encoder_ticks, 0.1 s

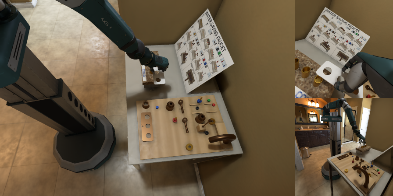R joints -96 76 74 -9 18, -34 665 163, -19 3 -98, 15 99 0, 25, tips 15 18 124, 15 73 125, 6 44 67. Torso joints 965. Base. Camera 427 485 772, -45 12 -88, 22 97 2
958,2914,2891,1951,2252,25,15,18,124,15,73,125,6,44,67,965,0,0,2048

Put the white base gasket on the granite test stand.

959,2914,2891,1951,2252,10,15,22,124,16,69,125,6,44,67,965,-35,0,2048
